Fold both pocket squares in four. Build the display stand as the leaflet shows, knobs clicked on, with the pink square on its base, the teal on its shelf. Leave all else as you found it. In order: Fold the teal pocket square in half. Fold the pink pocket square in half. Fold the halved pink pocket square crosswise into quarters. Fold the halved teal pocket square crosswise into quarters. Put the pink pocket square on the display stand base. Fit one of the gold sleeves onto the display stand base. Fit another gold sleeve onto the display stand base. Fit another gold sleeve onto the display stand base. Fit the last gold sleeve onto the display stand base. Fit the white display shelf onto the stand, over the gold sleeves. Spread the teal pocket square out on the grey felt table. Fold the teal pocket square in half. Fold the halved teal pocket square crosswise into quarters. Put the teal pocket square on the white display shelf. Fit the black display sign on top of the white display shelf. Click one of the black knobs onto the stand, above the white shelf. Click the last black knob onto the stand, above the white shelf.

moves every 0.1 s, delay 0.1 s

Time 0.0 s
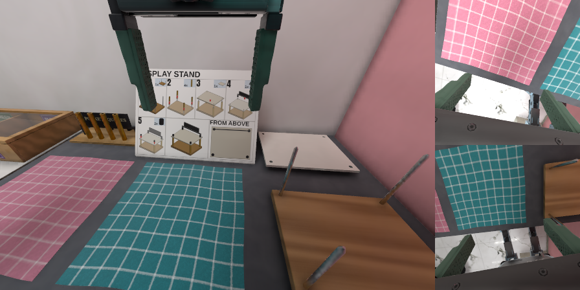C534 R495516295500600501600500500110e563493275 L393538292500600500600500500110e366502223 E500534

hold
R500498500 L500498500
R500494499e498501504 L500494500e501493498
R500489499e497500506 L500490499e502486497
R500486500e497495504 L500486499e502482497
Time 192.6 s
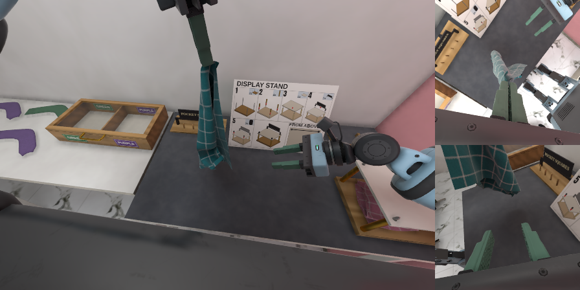C550 R543597319421555527532499595045e636565245 L495529325519598505530499405001e417510306 E508550

R493490499502501507500 L500500501499483502500
R493490500502501506500 L500500501499483502500
R493490500502502507500 L501500501500483501500
R493489499503502507500 L500499500500483501500e502491496
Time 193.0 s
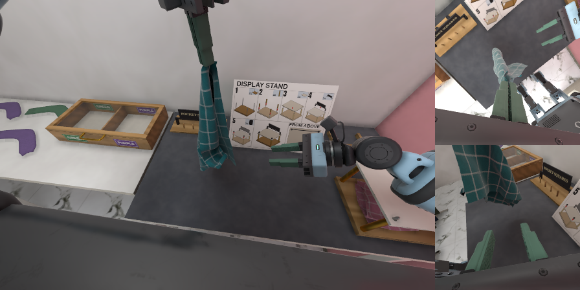C550 R539593319416546530534500594042e636567244 L495529325515599508554499416001e418507305 E508550

R494489499503502506500 L500500500499483501500
R494489500502502506500 L500499500499483501500
R493490500502501507500 L500501501499483501500
R493490500503501507500 L500499501499484501500
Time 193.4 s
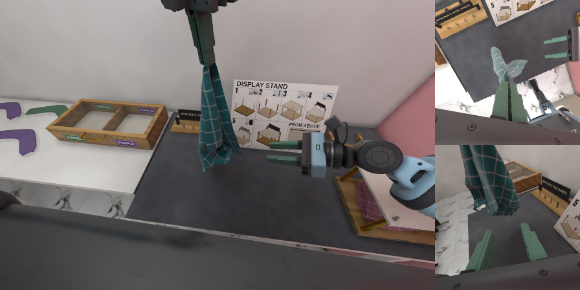C550 R537588319413536534537500593042e636568243 L495529326511599511574499433001e419505304 E508550

R494490499502502506500e500501499 L500499500499485502500
R495493499501501505500 L500500499500488501500
R497496500501500503500 L500500500500493500500
R498498500 L500500501500497500500
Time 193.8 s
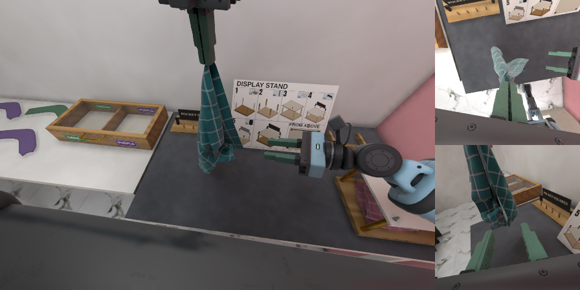C550 R534584318411527537538500592042e636569242 L495529325507599512587500451001e420502303 E508550

R499499500 L500500500
hold
hold
hold
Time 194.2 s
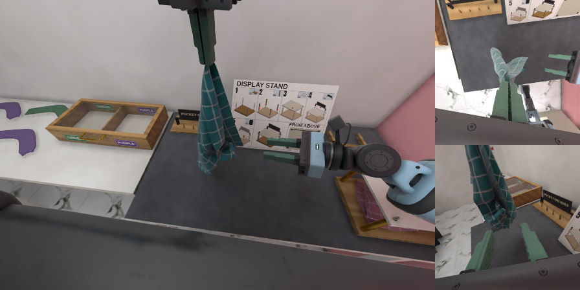C550 R533583318411526537538500592042e636570242 L495529326507599512588500453001e421502303 E508550

hold
hold
hold
hold
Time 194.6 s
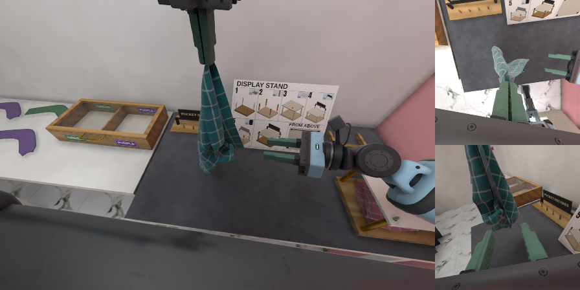C550 R533584318411526537538500592042e636570242 L495529325507599512588500453001e421502303 E508550

hold
hold
hold
hold
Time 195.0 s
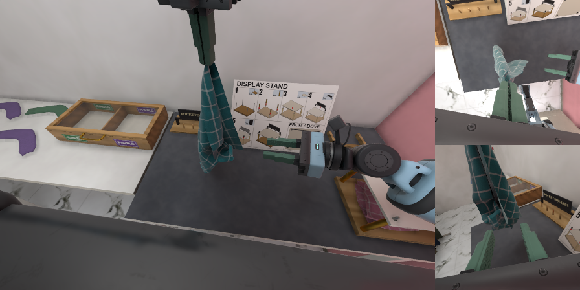C550 R533584318411526537538500592042e636570242 L495529326507599512588500453001e421502303 E508550

hold
hold
hold
hold
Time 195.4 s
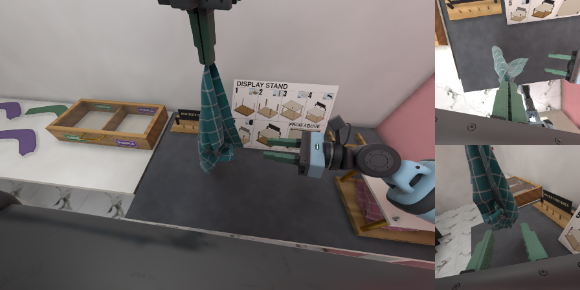C550 R533583318411526537538500592042e635570242 L495529326507599512588500453001e421502303 E508550

hold
hold
hold
hold
R491502504502497497494
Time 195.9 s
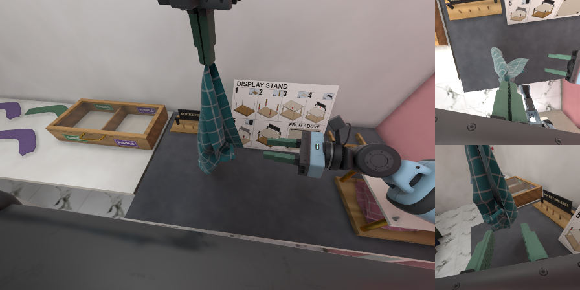C550 R533583318411526537538500592042e636570242 L495529326507599512588500453001e421502303 E508550

R481504509503493494490
R475506511503492494500
R474507512503493495497
R473509510502496496500e483503527
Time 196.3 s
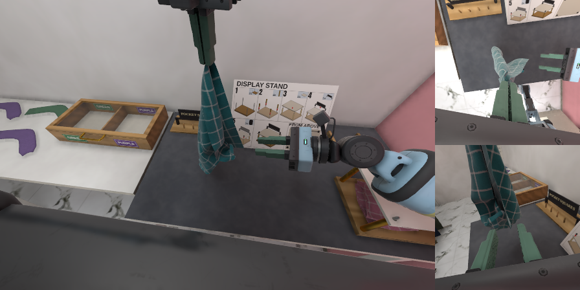C550 R526585321410530531531495595032e631572251 L495529326507599512588500453001e421502303 E508550

R474509508e485501523
R479508506e487503516
R485506505500500500500e490503511
R493503503
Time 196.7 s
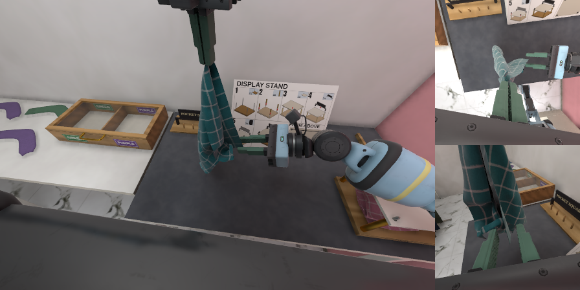C550 R515589325410533528527492596029e624574261 L495529326507599512588500453001e421502303 E508550

R498501501
hold
hold
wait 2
R500500500500500500485
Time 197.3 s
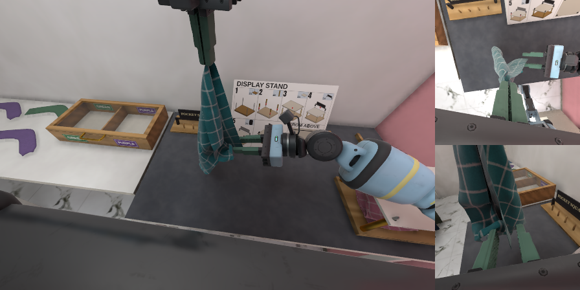C550 R513590326410533528527492596029e623574262 L495529326507599512588500453001e421502303 E508550

hold
hold
hold
R500500500500500500486
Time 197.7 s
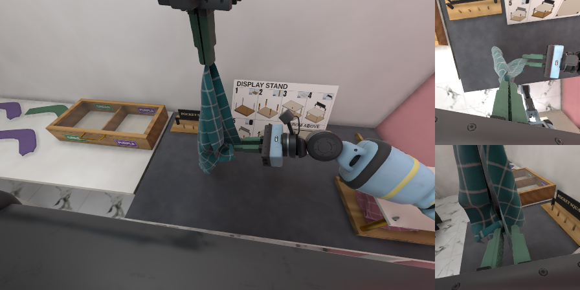C550 R513590326410533528527492596014e623574262 L495529326507599512588500453001e421502303 E508550

hold
hold
hold
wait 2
R503496501499499497500 L497501503500504500500
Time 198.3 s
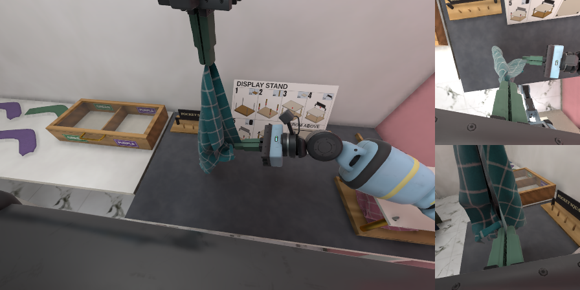C550 R513590326410533528527492596002e623574262 L495529326507599512588500453001e421502303 E508550

R508492502497499493500 L494502506501508499500
R512488504496499489500 L491503509502512498500e486507500
R515485505495499486500 L488505511502516498500e486507500
R517483506494499485500 L487505513502518498500
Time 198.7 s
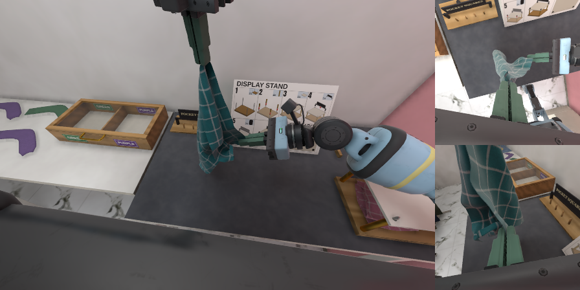C550 R517585327414545525525493597002e624568264 L492530328510599513580499441001e417504303 E508550

R517482506493498485500 L488505512503518497500
R516481506494498485500e494469513 L489505512503518497500
R515482505494498484500 L488507512502518498500
R514482505495498484500 L490508511502517497500
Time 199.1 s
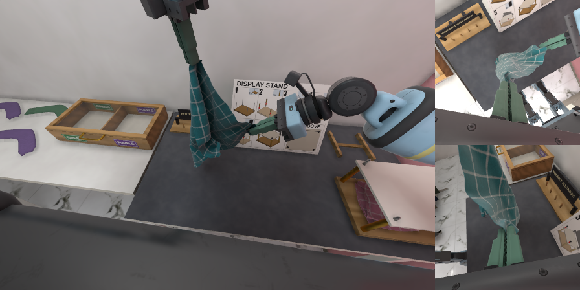C550 R525577330427565518521497598002e623555270 L487532334517598512561499421001e411509304 E508550

R514482506495499484500 L492511511502518497500
R513479506496499485500 L493510511502518497500
R513479506496498485500 L493511511501518497500
R512479507496498484500 L494513510501518496500
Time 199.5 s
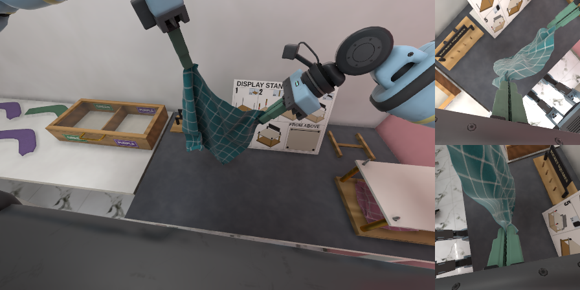C550 R531569332444582512519499598002e618543276 L484537339525597509537499407001e406516305 E508550

R511478507497498484500 L496515510502518496500
R511478506497498484500 L497516510502517496500
R511478506497498484500e479470510 L497516509501517496500
R511477507498498484500 L498516508501518496500
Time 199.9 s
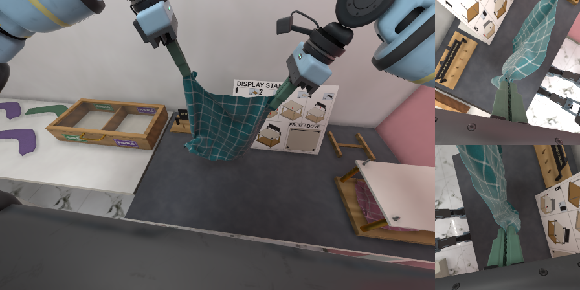C550 R536559335465594506516500599002e610532281 L482544343532595503511499401001e403523306 E508550

R510479507498498484500 L497515508501517496500e498512502
R508484505498498488500 L498511507501513497500e499507501
R505489502499499493500 L498508504500508498500
R503495501
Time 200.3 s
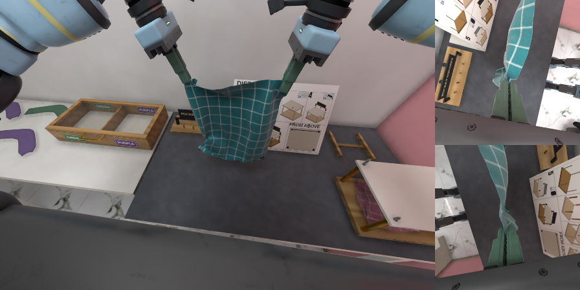C550 R540550338485599502514500599002e601520284 L481549346537593496488500401001e403528307 E508550

R501499500500500499500 L501500500500501500500
hold
hold
hold
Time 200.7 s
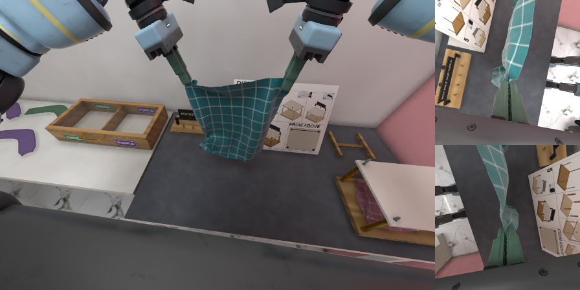C550 R541550338486599502514500599002e600519285 L481550346537593495486500401001e402529307 E508550

hold
hold
hold
hold
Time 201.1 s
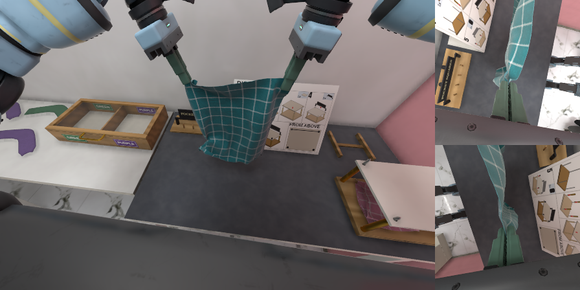C550 R541550338486599502514500599002e600519285 L481550346537593495486500401001e402529307 E508550

hold
hold
hold
hold
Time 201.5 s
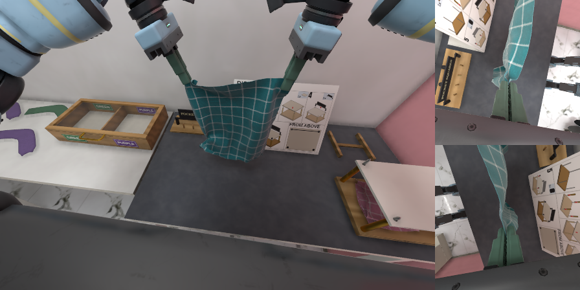C550 R541550338486599502514500599002e600519285 L481550346537593495486500401001e402529307 E508550

hold
hold
hold
hold
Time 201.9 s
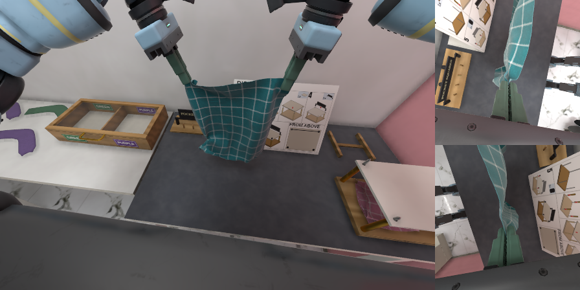C550 R541550338486599502514500599002e600519285 L481550346537593495486500401001e402529307 E508550

hold
hold
hold
hold
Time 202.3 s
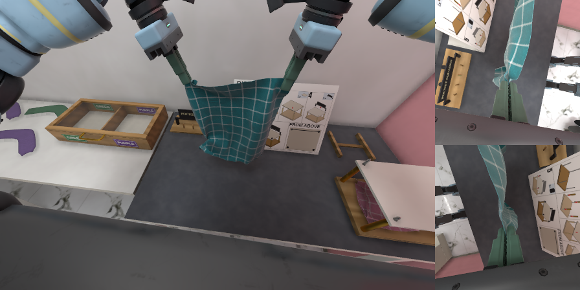C550 R541550338486599502514500599002e600519285 L481550346537593495486500401001e402529307 E508550

hold
hold
hold
hold
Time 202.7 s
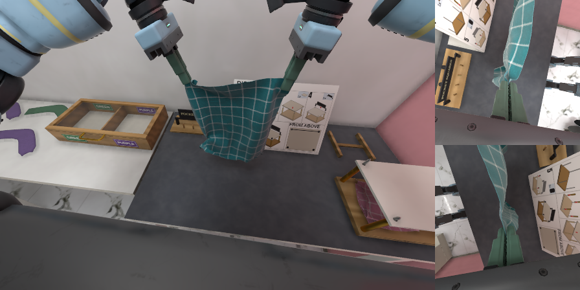C550 R541550338486599502514500599002e600519285 L481550346537593495486500401001e402529307 E508550

R501503504 L501503504
R504507508 L502506508
R506511513 L504510513
R508513516 L506511516500500501500
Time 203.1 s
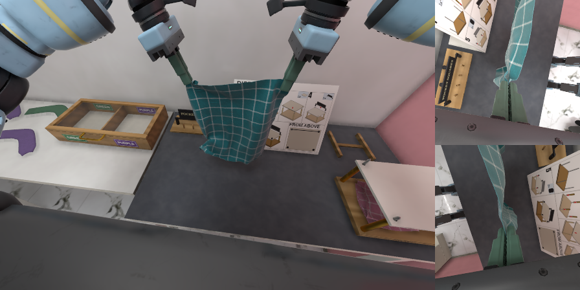C550 R542552340486599502514500599002e599520285 L481551349537593495487500401001e403530308 E508550

R509515517 L507512517501500501500
R509515517 L507512517
R508515517500499500500 L506513517500500501500
R507515517 L506513517
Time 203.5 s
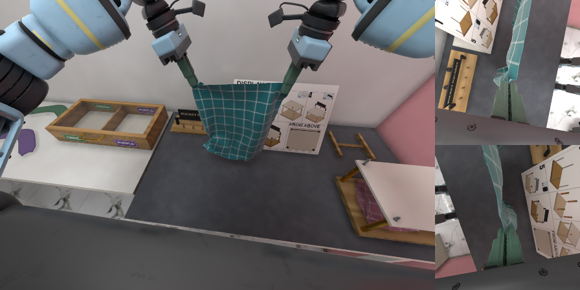C550 R546558348486599502514500599002e598524287 L484557356536593495486500401001e409532310 E508550

R508515517500500500500 L506513517501500501500
R509514516 L506512517
R507513514 L505510515
R505512510e496503502 L504510510500500501500e510500502
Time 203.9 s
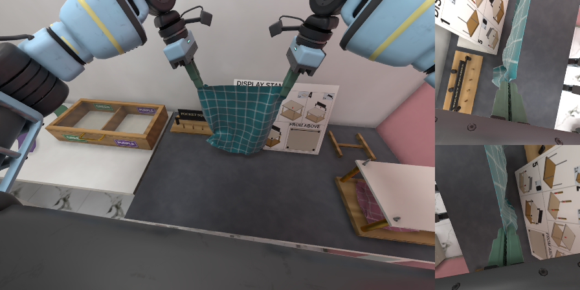C550 R549565355486599501513500599002e595527289 L487562364535594495486500401001e415533312 E508550

R502515496e508504497 L501515496e495504499
R499520481e520509492 L498521481e480511495
R497527471e526514489 L495528470e471517493
R495529467e526514488 L495530465e470517491
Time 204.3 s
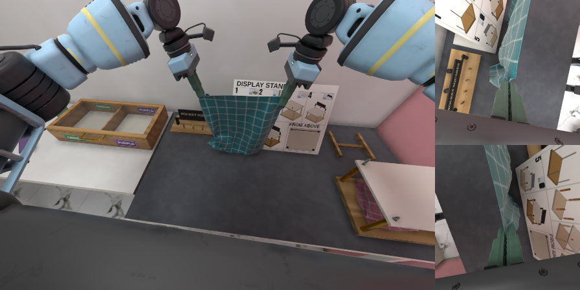C550 R550573351487599502513500599002e598531288 L487571360534594496487500401001e414537312 E508550

R495533466499500499500 L495534464e473518491
R496533466 L495534464499501501500e476516490
R496533466499500499500 L494535464
R496533467499500499500 L495534464500500501500
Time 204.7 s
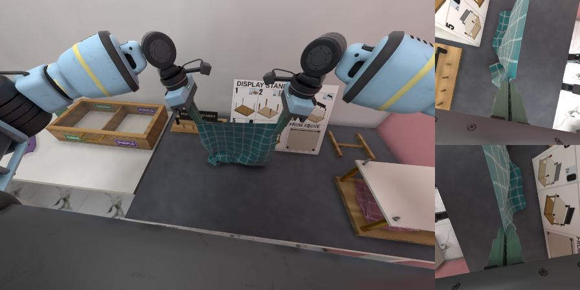C550 R548587336487599502513500599002e609537283 L485585344533594496486500401001e402544308 E508550

R496534467499500498500 L495534465500500501500
R495534467 L495535465500500501500
R495534467500500498500 L495535466500500501500
R496535467e507512494 L495535466500500502500
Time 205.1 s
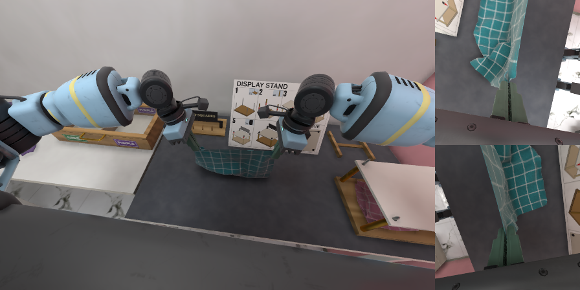C550 R545602322490599501514500599002e614544279 L483601329532595496486501401001e394551304 E508550

R496535468500500498500 L495535466500501502500e491513492
R496534469499500498500 L495536466499501502500e493512493
R496535469499500498500 L495536467499500502500
R496536470500500498500 L496537468500500502500
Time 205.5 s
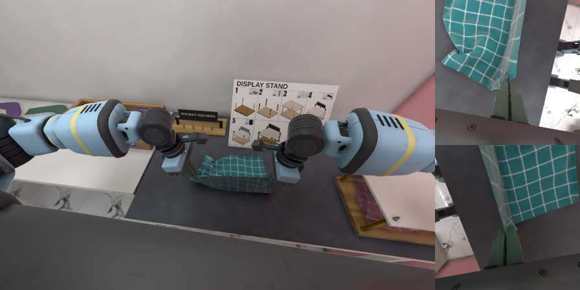C550 R543618307493600501514500599002e617550277 L480617314529596496486500401001e389557300 E508550

R496536470500500498500 L496536468500500502500
R496536469499499498500 L495536468500500502500
R496536469499500497500 L495537468500500502500
R495534471500500497500 L496535469500500502500
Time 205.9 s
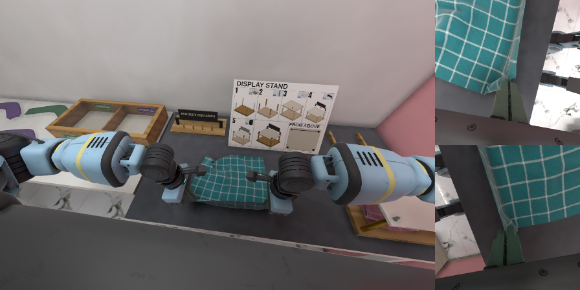C550 R542634293496600500513501599002e616559276 L478633300526596496486500401001e388566297 E508550

R496526478500500498500 L497526476
R498516487500500498500 L498516486500501501500
R500507494 L499507494
L499503498500500501500
